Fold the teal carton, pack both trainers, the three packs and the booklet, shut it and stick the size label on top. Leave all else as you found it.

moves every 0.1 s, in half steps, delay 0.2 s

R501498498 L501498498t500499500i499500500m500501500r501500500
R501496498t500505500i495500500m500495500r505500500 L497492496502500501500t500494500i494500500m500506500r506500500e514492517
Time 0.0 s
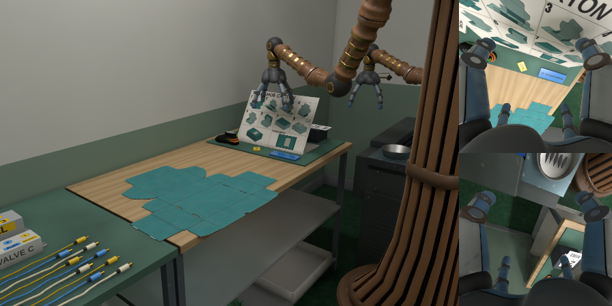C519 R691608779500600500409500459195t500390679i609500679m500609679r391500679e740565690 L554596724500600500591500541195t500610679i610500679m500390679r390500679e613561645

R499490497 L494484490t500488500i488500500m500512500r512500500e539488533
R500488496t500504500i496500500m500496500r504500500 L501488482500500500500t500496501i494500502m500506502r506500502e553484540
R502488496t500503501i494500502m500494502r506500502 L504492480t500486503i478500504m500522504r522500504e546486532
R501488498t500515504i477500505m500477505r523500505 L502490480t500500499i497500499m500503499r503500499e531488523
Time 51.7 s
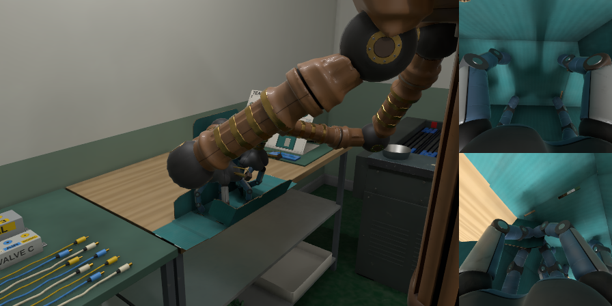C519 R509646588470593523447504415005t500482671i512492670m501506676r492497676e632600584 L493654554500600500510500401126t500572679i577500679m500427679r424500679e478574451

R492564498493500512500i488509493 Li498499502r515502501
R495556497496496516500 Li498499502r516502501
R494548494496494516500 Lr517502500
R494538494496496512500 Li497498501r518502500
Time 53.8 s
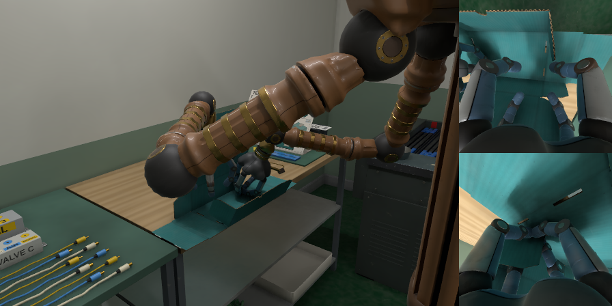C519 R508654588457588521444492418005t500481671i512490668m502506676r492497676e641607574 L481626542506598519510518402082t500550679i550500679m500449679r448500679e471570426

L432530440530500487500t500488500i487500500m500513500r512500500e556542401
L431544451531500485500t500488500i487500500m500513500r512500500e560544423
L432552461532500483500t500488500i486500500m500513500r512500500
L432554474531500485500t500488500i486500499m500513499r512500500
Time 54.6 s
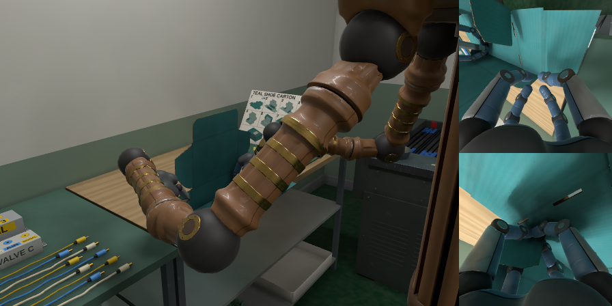C519 R508654588457588521444492418005t500481671i512490668m502506676r492497676e641607574 L452640523526577559517556419021t500519679i519500679m500478679r476500679e490586395

L478522574t500494500m500506500e470486568
L507512570t500494499i494500499m500506499r507500499
L540504551t500494499i493500499m500506499r507500499
L560500524t500494499m500506499r506500499
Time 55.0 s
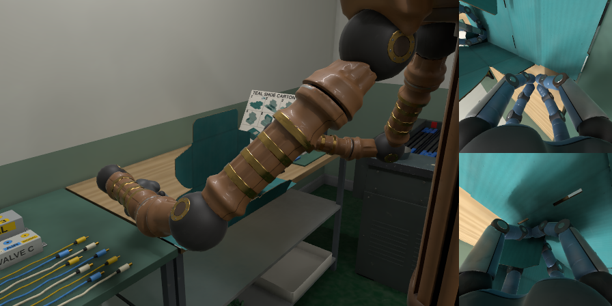C519 R508654588457588521444492418005t500481671i512490668m502506676r492497676e641607574 L442647535531569565520562424008t500512679i513500680m500485679r483500680e484585410

L567500486499498502500t500495499m500506499r507500499
L567496461497498501500m501507499r508500499e538524443
L573490467495500502500t500492495i487501493m501511494r511500494
L577486492485502506500t500482490i475501485m501523485r523500485
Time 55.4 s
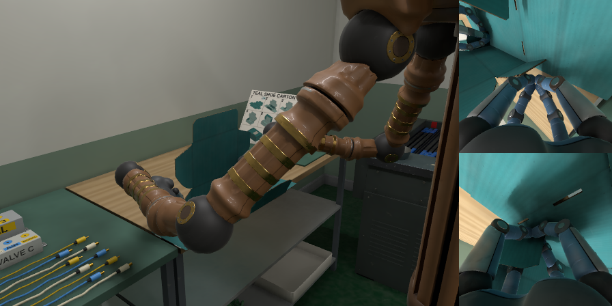C519 R508654588457588521444492418005t500481671i512490668m502506676r492497676e641607574 L452648540530570565520562424003t500510681i511499681m499487681r487500681e489589409

L577478521473502513500t500476484i466501475m500533476r532500476
L568476539465500522500t500471479i459501467m501539469r539500469
L553482545465496531500t500471480
L545490547467494536500i460501468
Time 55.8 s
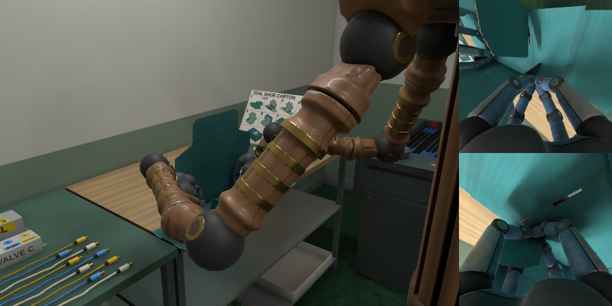C519 R508654588457588521444492418005t500481671i511490668m502506676r492497677e641607574 L468645537525578557517554418000t500508680i509499681m499489680r489499680e491590402

L541492550467494539500
L543494555469494540500m502536471e459462614
L539498558472494544500
L528502561480494546500
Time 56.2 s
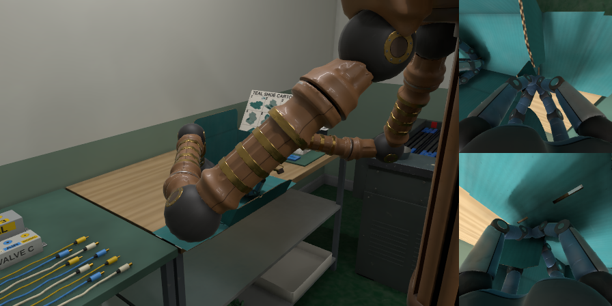C519 R507654588457588522443492418006t500481671i511491668m501507676r492497677e641607573 L475642544500593535510535407000t500508680i509499680m498492679r489501680e481583416

L510502565495496543500
L499496556507498533500t500472480
L497480530507500520500
L497462510504500509500e489484512
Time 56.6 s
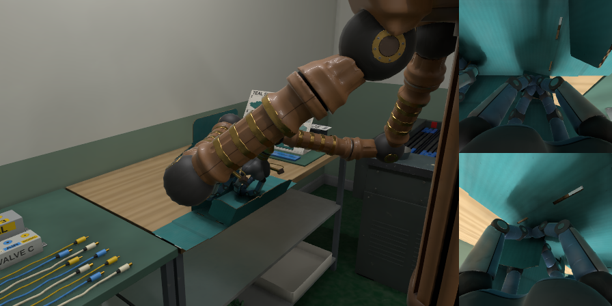C519 R507654588456587521444491418006t500481671i511491668m500507676r491497677e641607573 L480642557469592523505525403000t500508680i509498680m498491679r489500680e478578440

L496448503504500505500
L496456503
L500494500
L501528494497500501500
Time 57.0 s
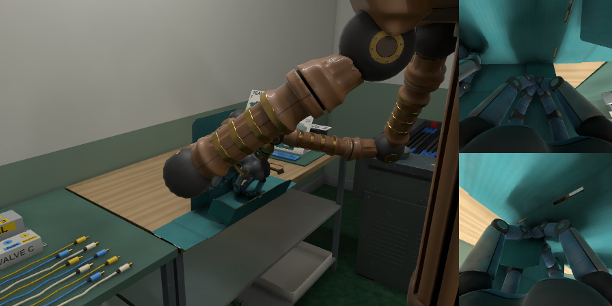C519 R507654588456587521444491418006t500481671i511491668m500507676r491497677e641607573 L480635561460588527503530405000t500508680i509498680m498491679r489500680e477575443

L504540484493498496500
L505534473487498491500
L503522456478498486500
L496518441473496483500e490488497
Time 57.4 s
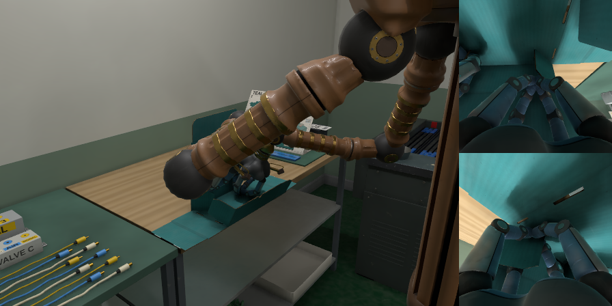C519 R507654588456587521444491418006t500481671i511491668m500507676r491497677e641607573 L480637560461589525503528404000t500506679i509497680m498490679r489499680e477576443

Ri489509494m499471478 L483516431474496486500m502540469e487488486
L478508436482498488500t500481486i464505474m502535475r534503475e489494474
Rr531502477 L484492457495498488500t500478484i461505470m502539471r537503472e492498468
L495468475507500488500t500479485i463504472m501537473r535503474
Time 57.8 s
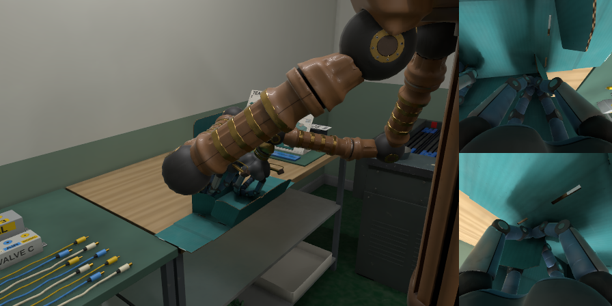C519 R507654587455587519445490417005t500483671i511491668m501507676r491498677e641607573 L481638550470595509507512401000t500504678i509495680m498488680r489497680e476574443

L498444474518502484500t500489491i477504483m501524483r522503484
L498438462527502480500t500499498i492503494m501509495r508502495e496502402
L495454447528504481500t500511500i507502498m501494499r494501499e492488380
L491474433527504483500t500503500i501502499m501499500r500500499e491474365
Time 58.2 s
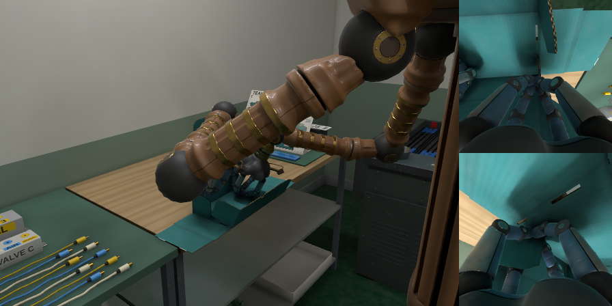C519 R507654587456587519445490417005t500483671i511491668m501507676r491498677e641607573 L480632543480597514507515401000t500507679i510498680m499490679r489499680e474574432

L484492425525504479500t500506500i505501499m501494500r496499499e498462358
L476504419521506477500t500502500i503500500m501497500r498499500e516472356
L469516415520506476500t500508500i508500500m500492500r492500500e541494365
L464528412518504476500t500502500i502500500m500498500r498500500e555508377
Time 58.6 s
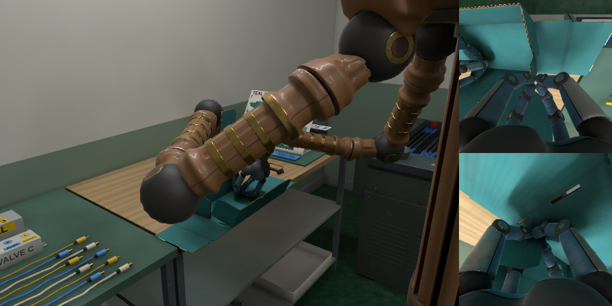C519 R507654587456587520445491417005t500483671i511491668m501507676r491498677e641607573 L478625530493594534508534406008t500514679i514500679m500487679r486500679e473570404

L461532408517504477500t500506500i506500500m500493500r494500500
L462530411517504477500t500509500i510500500m500490500r490500500
L474518443510504485500t500515500i515500500m500485500r485500500
L492506482503502495500t500517500i518500501m500482501r482500501
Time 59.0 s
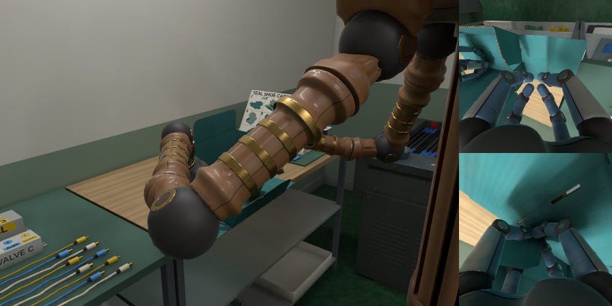C519 R507654587456587520445491417005t500483671i511491668m501507676r491498677e641607573 L471630511510588547512546412018t500519679i519500679m500481679r481500679e484570377

Lt500513500i514500501m500486501r486500501
Lt500507500
Li504500500m500496500r496500500
L500500500
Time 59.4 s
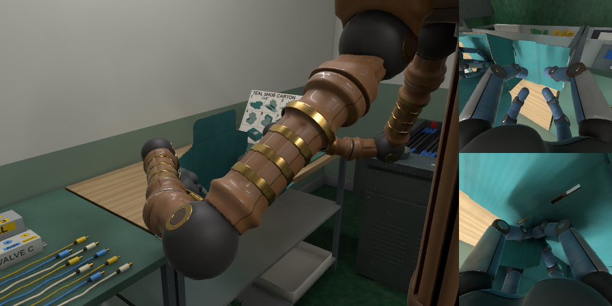C519 R507654587456587519445491417005t500483671i511491668m501507676r491498677e641607574 L468633504517584551514549414056t500538679i537500679m500463679r463500679e490571370

hold
L503500504
hold
hold
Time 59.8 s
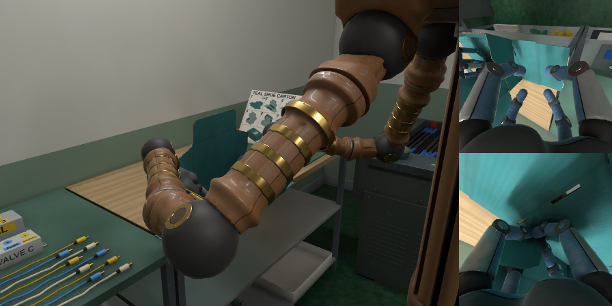C519 R507654587456587520445491417005t500483671i511491668m501507676r491498677e641607574 L468633504517585551514549414062t500541679i541500679m500459679r459500679e489571370

hold
L508530468504500493500t500502500i502500500m500498500r498500500
L516560433506498485500
L518570421509498484500t500503500i503500500m500497500r497500500
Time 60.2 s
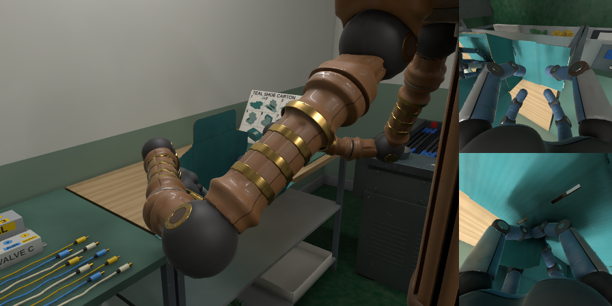C519 R507654587456587520445491417005t500483671i511491668m501507676r491498677e641607574 L468633504517585551514549414062t500541679i541500679m500459679r459500679e489571370

L517568427508500486500
L515570451504500488500e543518480
L516568484501500494500t500501500r499500500e523520499
L524552515499500497500
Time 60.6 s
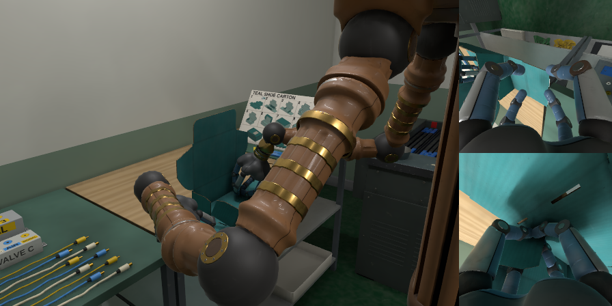C519 R507654587456587520445491417005t500483671i511491668m501507676r491498677e641607574 L472647489525579556520552417067t500544679i543500679m500457679r457500679e504577360

L529528534
L530496541
L527468538t500499500r501500500
L513438530
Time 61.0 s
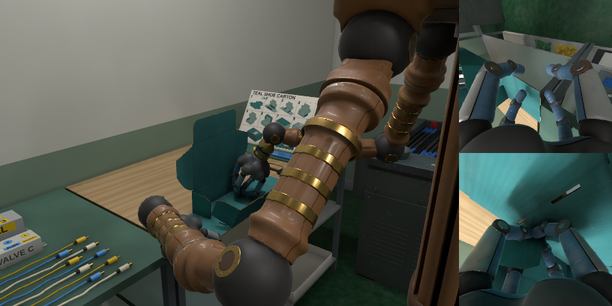C519 R507654587456587519445491417005t500483671i511491668m501507676r491498677e641607574 L476658490528578557522553418069t500544679i544500679m500456679r456500679e507581362

L497418526499500497500i499500500m500501500
L488414535498502495500t500499500r501500500
L484418546499504493500e443474533
L486422559499504493500t500496499i493500498m500506498r507499498e438474544
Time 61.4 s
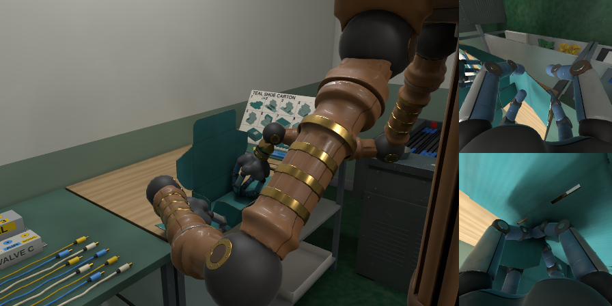C519 R507654587456587520445491417005t500483671i511491668m501507676r491498677e641607574 L479646497528578556522552417068t500544679i544500679m500456679r456500679e503579364

L491428568499504493500t500491497i487500495m500513495r514498495e438476555
L497436573498504492500t500486494i479500491m500521491r522498491e440478561
L503442574498502492500t500483492i475500488m500525488r526499488e444480565
L512446579497502494500t500490495i485500493m500515493r516499492e448482570
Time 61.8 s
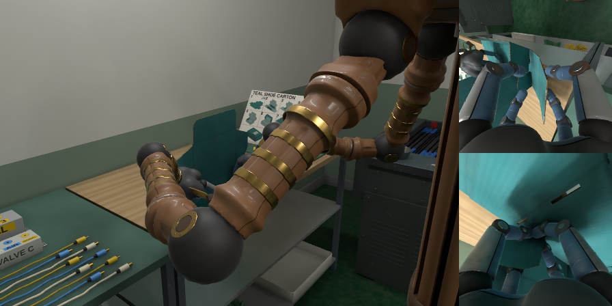C519 R507654587456588520445491417005t500483671i511491668m501507676r491498677e641607574 L476629508533577554523549416057t500539678i537500677m500462677r462501677e489573374

L519450583498502495500t500511506i517500508m500483508r481499508e453480574
L531462585499502497500r471498513e463488573
L547478589t500513506r471495512e473500572
Rm499473479 L554492584t500501501r484494505e484508564
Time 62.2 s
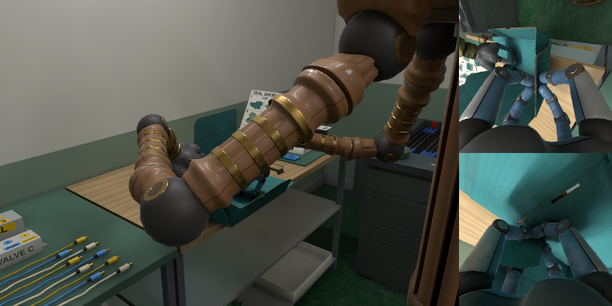C519 R507654588456587520445491417005t500482671i511491668m501506676r491497677e641607574 L477617524538577551524545414029t500528673i520500670m500479670r478507670e477568389

Rm500474480 L551504573i500500501m500501501r498495500e496516553
Rm501475481 L547524560506498497500t500484494i485500494m500515494r526496491e511530538
L540540549510498494500t500471488i469500485m500531485r545499480e522540523
L527540530t500463482i461500476m500539476r553498471
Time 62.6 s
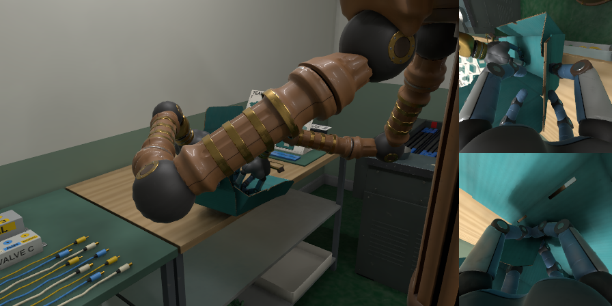C519 R508652588456588520445491417003t500481672i511490668m499504674r491494677e641606574 L486614540539578549522544413068t500548681i539500679m500461679r448502682e472567403

L524536520504500497500t500473486i473500483m500526483r541496477
L517526514500500500500t500484492i487500493m500513493r524494488
L513522514497500501500t500488496i490499496m502509496r516495493
L513520514496500503500t500489496
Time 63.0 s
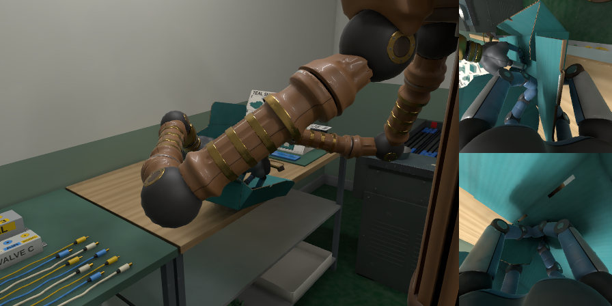C519 R508652589457588520445492417003t500480672i511489668m499503673r491493677e641606575 L489620544539576551524546414011t500521669i509501663m498491663r485505666e474571406

L513520514498500504500i489499493m501510494
Lr515494492
L518512517499500502500
L521510520488500509500
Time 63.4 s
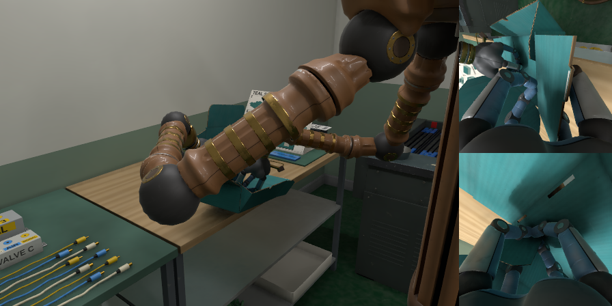C519 R508652589457588520445492417003t500480672i511489668m499503673r491493677e641606575 L488623543538579548523543412008t500519670i509501666m499491665r486506667e473570407

L524510527479500518500
L526512528472500521500
L528512529472500521500e466450579
L525514525482502516500
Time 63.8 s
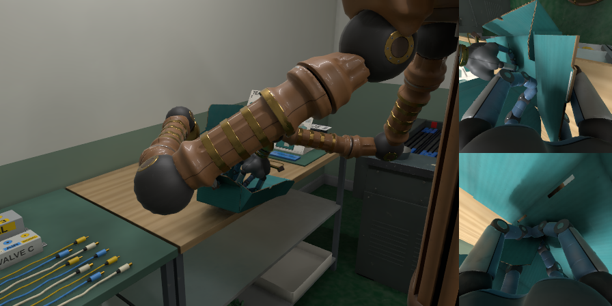C519 R508652589457588521445493417003t500480672i511489668m499503673r491493677e641606575 L488623544532585541520536409007t500518669i509501666m499491665r487507666e469566412

hold
L522520519494504506500
hold
hold
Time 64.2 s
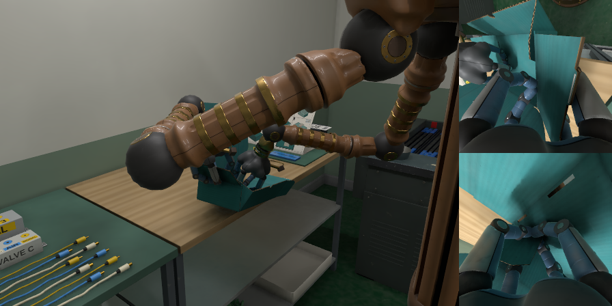C519 R508652589457588521445493417003t500480672i511489668m499503673r491493677e641606575 L489622545525591532519528406008t500519670i510502665m499492664r487508667e465559420

hold
hold
L520516518
L516518513499502502500t500494497i493498498m501505498r510492495
